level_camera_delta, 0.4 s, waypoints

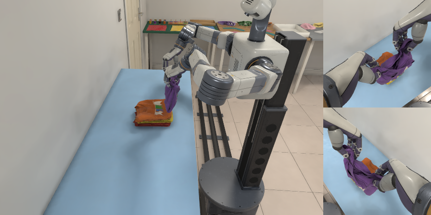R 59 550 1195, 8 97 -23, -94 0 -33, 5, tips 16 39 123, 21 59 124, 4 60 125, -13 55 121, -27 57 110. L 65 549 1072, 6 97 24, 97 0 -23, 2, tips 16 -42 122, 21 -58 125, 4 -59 125, -12 -55 122, -27 -56 109. Base. Camera 816, 0 55 84, 100 -1 0

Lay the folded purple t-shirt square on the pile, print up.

R514514502501504488495t500504499i500498500m500500500r500500500l500500500 L514514501500497489498t501488495i499508497m500505498r500500500l500500500 B500500500
